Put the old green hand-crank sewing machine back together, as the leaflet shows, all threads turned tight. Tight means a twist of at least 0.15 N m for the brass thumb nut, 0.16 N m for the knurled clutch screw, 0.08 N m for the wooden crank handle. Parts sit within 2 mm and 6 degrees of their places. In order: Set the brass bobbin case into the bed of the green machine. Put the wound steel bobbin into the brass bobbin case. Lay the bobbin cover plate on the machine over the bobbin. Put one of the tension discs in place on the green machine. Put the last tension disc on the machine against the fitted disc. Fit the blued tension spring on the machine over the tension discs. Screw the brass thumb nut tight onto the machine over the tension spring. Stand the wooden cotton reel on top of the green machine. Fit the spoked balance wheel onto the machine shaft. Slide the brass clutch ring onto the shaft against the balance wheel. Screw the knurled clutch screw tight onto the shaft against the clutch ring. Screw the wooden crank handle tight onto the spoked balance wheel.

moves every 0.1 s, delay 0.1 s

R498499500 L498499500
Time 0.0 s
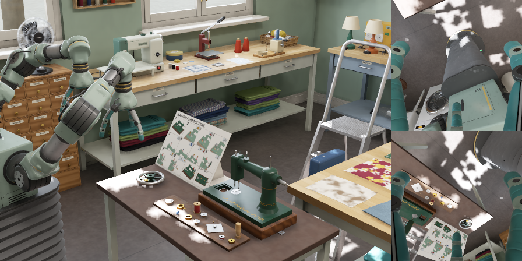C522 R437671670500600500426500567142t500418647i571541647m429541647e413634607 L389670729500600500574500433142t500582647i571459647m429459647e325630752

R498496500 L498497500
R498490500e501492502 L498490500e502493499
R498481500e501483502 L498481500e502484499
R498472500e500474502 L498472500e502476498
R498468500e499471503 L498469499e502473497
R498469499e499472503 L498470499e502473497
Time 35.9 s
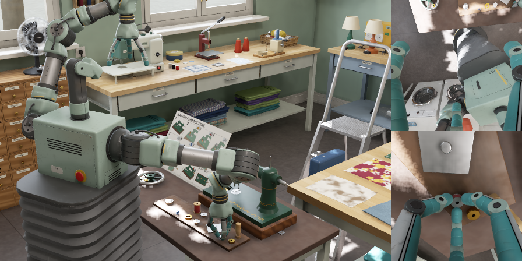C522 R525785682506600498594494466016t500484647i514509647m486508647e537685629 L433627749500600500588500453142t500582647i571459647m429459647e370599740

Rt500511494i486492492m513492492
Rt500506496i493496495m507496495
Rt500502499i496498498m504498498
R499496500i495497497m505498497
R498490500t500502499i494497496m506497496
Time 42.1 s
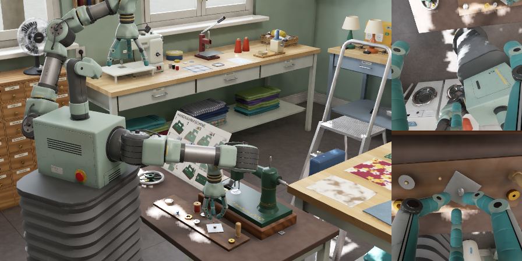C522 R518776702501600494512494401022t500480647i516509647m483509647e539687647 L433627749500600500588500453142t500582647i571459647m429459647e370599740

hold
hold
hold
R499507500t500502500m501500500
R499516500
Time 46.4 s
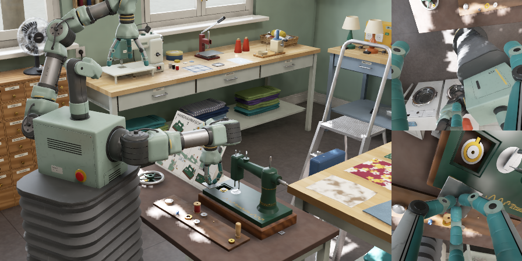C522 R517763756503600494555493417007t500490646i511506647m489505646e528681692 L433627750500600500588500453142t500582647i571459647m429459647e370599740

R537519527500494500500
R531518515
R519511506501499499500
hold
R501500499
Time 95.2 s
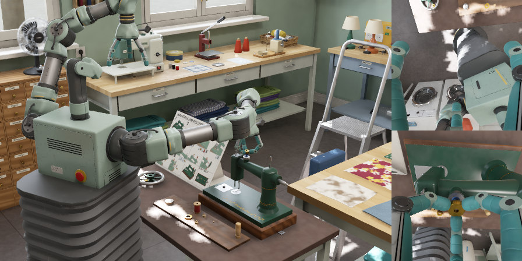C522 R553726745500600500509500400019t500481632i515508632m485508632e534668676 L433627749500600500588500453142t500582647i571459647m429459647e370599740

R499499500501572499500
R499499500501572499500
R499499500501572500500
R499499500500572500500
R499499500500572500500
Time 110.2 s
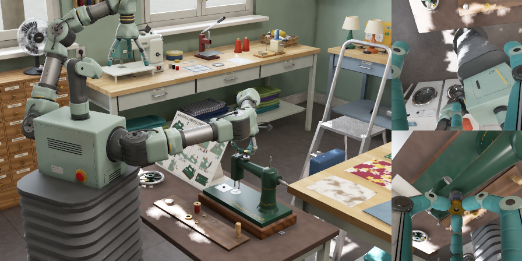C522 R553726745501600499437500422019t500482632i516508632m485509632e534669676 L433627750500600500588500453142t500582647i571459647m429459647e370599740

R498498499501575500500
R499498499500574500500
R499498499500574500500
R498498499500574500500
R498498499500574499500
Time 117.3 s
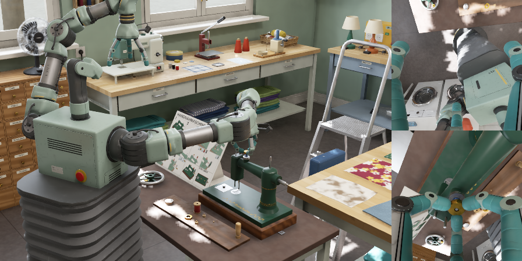C522 R553726745500600500421500439020t500482632i516508632m485509632e535670676 L433627750500600500588500453142t500582647i571459647m429459647e370599740

R498498499500574500500
R498497499500574500500m505495496
R498498499500574500500
R498497499500574499500
R498498499501574499500
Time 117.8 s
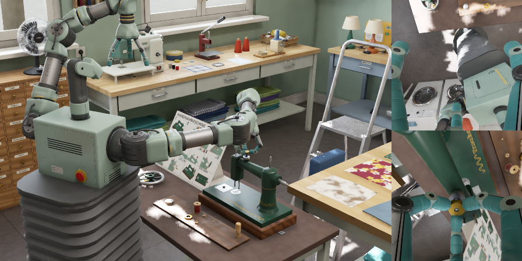C522 R553726745500600499406500534020t500482632i516508632m484508632e535673677 L433627750500600500588500453142t500582647i571459647m429459647e370599740

R498498499501574499500
R498498499501574500500e499514505
R498498499501574500500
R498498499501574500500
R498497499500570500500
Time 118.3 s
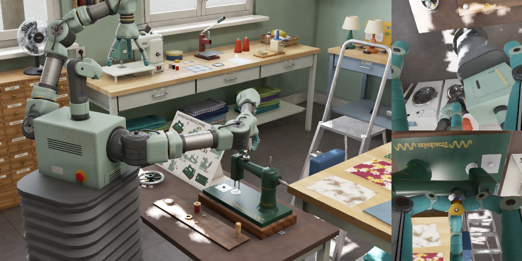C522 R553726745500600500501500600019t500482632i515509632m484508632e535678677 L433627749500600500588500453142t500582647i571459647m429459647e370599739

R498497499500549500500
R498498499500526500500
Rt500502499i495498497m505497497
Ri496499498m504498498
hold
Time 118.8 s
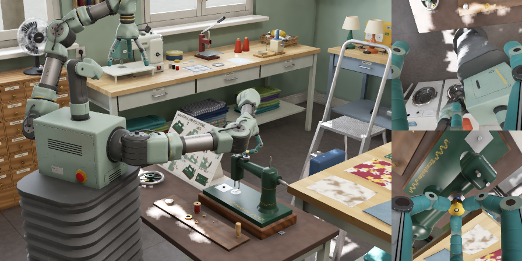C522 R553726745500600500562500578020t500482632i515509632m484508632e534681678 L433627750500600500588500453142t500582647i571459647m429459647e370599739

Rt500501499i497499498m503498498
R498497499500499500500t500501500i499499499m501499499
R498497499500498500500t500499500i501500500m499500500
Rt500498500i502501500m498501500
R498498499500494500500t500496500i503501500m497501500
R499498499500476500500t500496500i503502500m497501500
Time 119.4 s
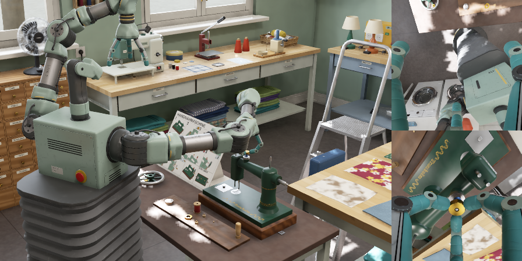C522 R553726745500600500561500579024t500480632i517510632m482510633e534681678 L433627750500600500588500453142t500582647i571459647m429459647e370599739

R499499499500454500500
R499499499500439500500m498502500
R498498499500433500500i501501500
R498498499500432500500
R498498499500432500500
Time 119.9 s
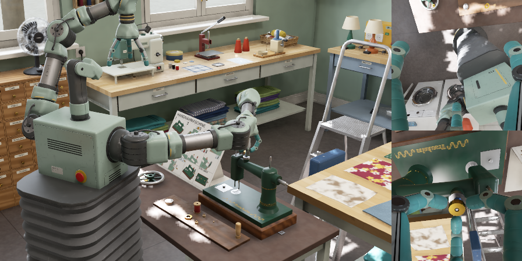C522 R553726745500600499491501600030t500477632i520512632m479511633e535678677 L433627749500600500588500453142t500582647i571459647m429459647e370599739

R498498499500431500500
R499498500500431500500
R499498499500431500500
R498498499500432500500
R498498499500432500500
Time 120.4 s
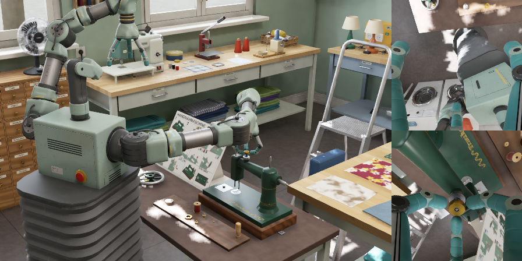C522 R553726745500600500409500542031t500476632i520512632m479512633e535674677 L433627749500600500588500453142t500582647i571459647m429459647e370599739

R498498500500431500500
R498499499500431500500
R498498500500431500500
R498498499500431500500
R499498499500431500500
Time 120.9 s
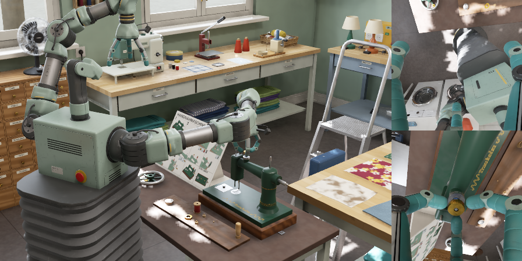C522 R553726745500600500418500443031t500476632i520512632m479512633e534670676 L433627749500600500588500453142t500582647i571459647m429459647e370599739

R499498499500431500500
R498499499500432500500
R498498499500432500500
R498498499500431500500
R498498499500431500500
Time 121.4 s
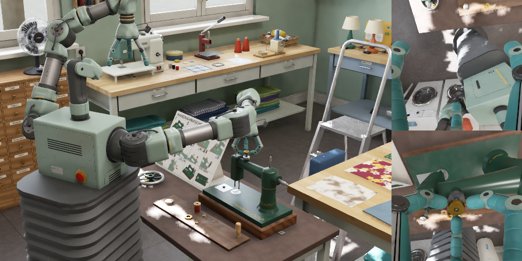C522 R553726745500600500507500400031t500476632i520512632m479512633e534667676 L433627749500600500588500453142t500582647i571459647m429459647e370599739

R499498499500431500500
R498499499500432500500
R499498500500431500500
R498498500500431500500
R498498499500435500500
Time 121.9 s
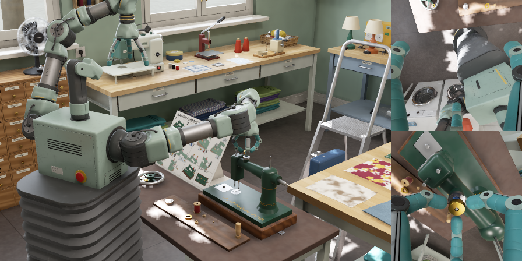C522 R553726745500600500590500456031t500476632i520512632m479512633e534664676 L433627749500600500588500453142t500582647i571459647m429459647e370599739

R498498499500455500500
R498498499500477500500
hold
hold
hold
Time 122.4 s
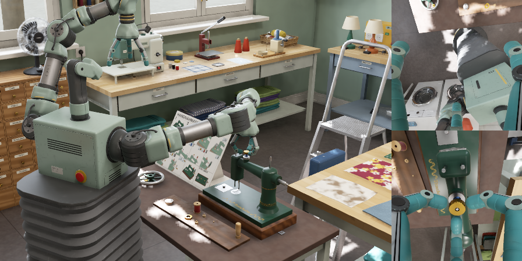C522 R553726745500600500600500505031t500476632i520512632m479512633e533663676 L433627749500600500588500453142t500582647i571459647m429459647e370599739

Rt500504500i497498500m504498500
R498498499500501500500t500505500i496497500
Rm504498500
R499498499500505500500t500503500i496498500m504498500
R499498499500523499500t500503500i500500501m504498500
R499499499500544499500t500500499i497499498m502499498
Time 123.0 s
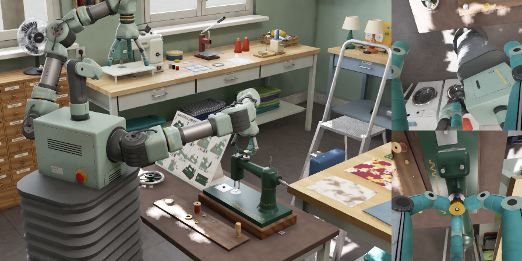C522 R553726745500600500600500501022t500481632i517510633m483509633e533663676 L433627750500600500588500453142t500582647i571459647m429459647e370599739

R498499499500558500500t500504497i492496495m507496495
R498499499500563500500t500507495i487493491m511493492
R498498500500565500500t500510494i485492490m513492491
R498498499500565499500t500510494i485491489m513491490e501511504
R498498499501565499500t500511493i485491488m514491489
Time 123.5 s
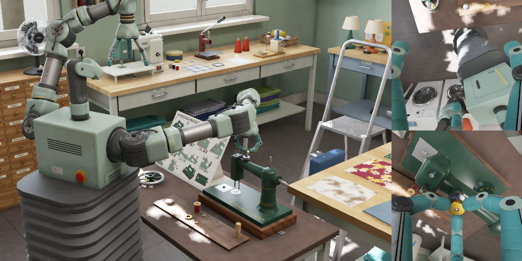C522 R553726745500600499565499424019t500482631i515509632m485509631e534664676 L433627749500600500588500453142t500582647i571459647m429459647e370599739

R498498499501565499500
R498498499501565499500
R498498499500565500500
R499498499500565500500
R499498499500565500500
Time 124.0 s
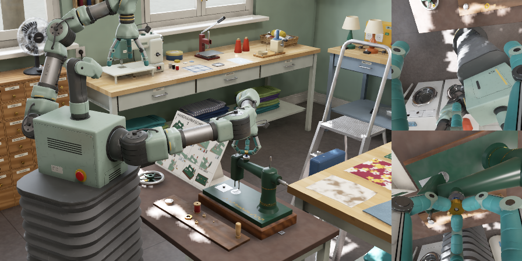C522 R553726745500600500473500404018t500482631i515509632m485509631e534668676 L433627750500600500588500453142t500582647i571459647m429459647e370598740

R499498499500565499500
R499498499500565499500
R499498499500565500500
R499498499501565500500
R499498499501565500500
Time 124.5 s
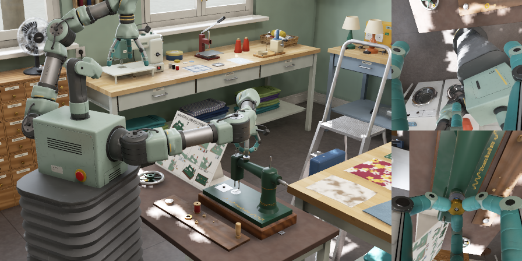C522 R553726745500600499405500469018t500482631i515509632m486509631e535671676 L433627750500600500588500453142t500582647i571459647m429459647e370598740

R499498499500565499500
R498498499500565500500
R498498499500565500500
R498498498500565500500t500509494i486492490m511491491
R498498498500565500500t500510493i485492489m512490490
